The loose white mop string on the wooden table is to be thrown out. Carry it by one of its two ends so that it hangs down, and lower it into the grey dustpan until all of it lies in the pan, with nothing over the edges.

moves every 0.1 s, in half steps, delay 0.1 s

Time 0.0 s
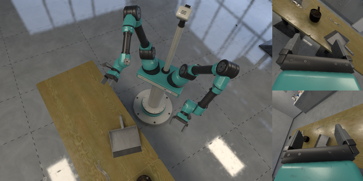C560 R466788424451526417434552554094 L598831360449535421414484548094

hold
R502504499501498502500
R503510498504498505500
R505524493507494509500
R509538488508490514500
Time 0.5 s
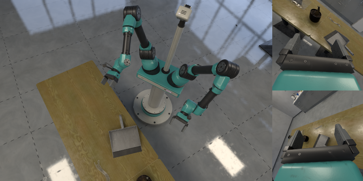C560 R467789424452526416432549554094 L598831360449535421414484548094

R513550485512486519500
R516558482514482522497
R518564481513480523500
R520570480513480523494
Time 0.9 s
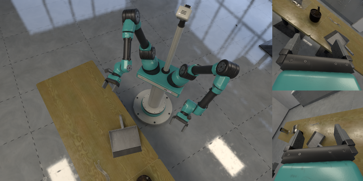C560 R470801421458527413420534550091 L598831361449535421414484548094

R520570480513478523500
R520574480512476521494
R521576478509474518500
R523580477511472517493
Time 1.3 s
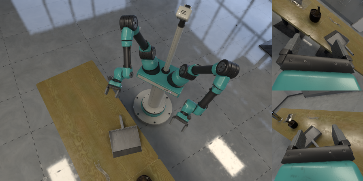C560 R475819415471529409407513534079 L598831360449535421414484548094

R523582477508470517500
R524584476505468513493
R526588475503468510500
R527586476501468507493
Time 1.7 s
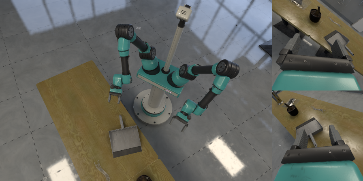C560 R479835410487531406401503515065 L598831361449535421414484548094

R526590475498466504500
R526592475497466502500
R527588476494468499500
R529588475492466499500
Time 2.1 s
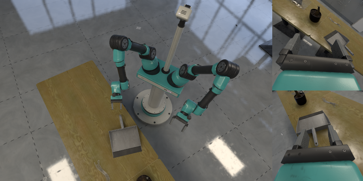C560 R486857404512529405401500487058 L598831360449535421414484548094

R526582475493474498500
R521576478
R515558483
R509538488
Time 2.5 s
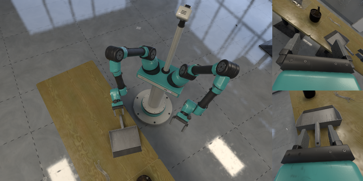C560 R491872400524526407403500475058 L598831360449535421414484548094

R504520492
hold
hold
R501500502
R504512499
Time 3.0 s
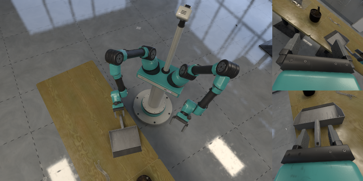C560 R492876399523526406403500476058 L598831360449535421414484548094

R508524494
R509536493
R509544495
R503540498
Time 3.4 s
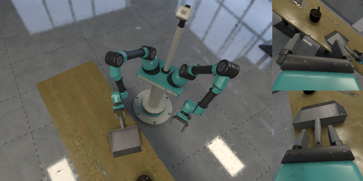C560 R493880398524526406403500476058 L598831360449535421414484548094

R502530499500498500500
R500516500
R500506500
hold
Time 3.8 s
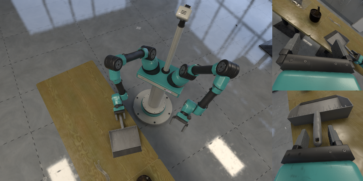C560 R494887397524526407403500475058 L598831361449535421414484548094

R500500500500500500460
R500500500500500500460
R500500500500500500460
R500500500500500500460
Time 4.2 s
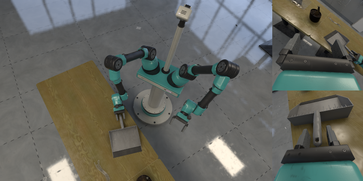C560 R494887397524526407403500475045 L598831360449535421414484548094

R500500500500500500464
hold
hold
hold
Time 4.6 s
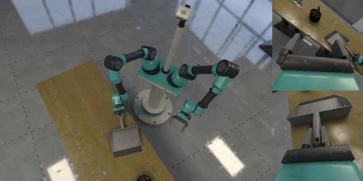C560 R494887397524526407403500475022 L598831361449535421414484548094

R500498500
R499490498
R496478495
R493458491501500502500
R490440485501502504500
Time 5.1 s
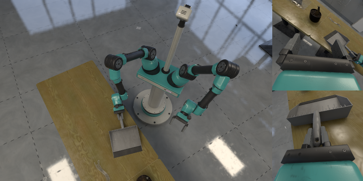C560 R493884397524528407403500475022 L598831360449535421414484548094

R487424474502502509500
R483418465504502512500
R478422449505504513500
R472436435508508514500
